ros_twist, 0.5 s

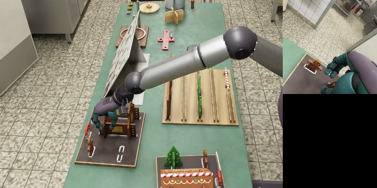R 792 86 145, 6 -1 -100, 100 -4 6, 25, tips 15 27 125, 24 66 125, 6 67 126, -10 40 66, -21 39 59. Base. Camera 521 968 1058, 11 -76 -64, -99 -10 -6

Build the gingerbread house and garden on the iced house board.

twist: {linear: {x: -0.210, y: -0.102, z: 0.014}, angular: {x: 0.04, y: 0.00, z: 0.05}}
gripper: {position: 0.025}
thumb: {thumb_x: 0.000, thumb_y: 0.000, thumb_z: 0.000}
index: {index_x: 0.000, index_y: 0.000, index_z: 0.000}
middle: {middle_x: 0.000, middle_y: 0.000, middle_z: 0.000}
ring: {ring_x: 0.000, ring_y: 0.000, ring_z: 0.000}
little: {little_x: 0.000, little_y: 0.000, little_z: 0.000}
cmd_vel: {linear: {x: 0.000, y: 0.000}, angular: {z: 0.000}}
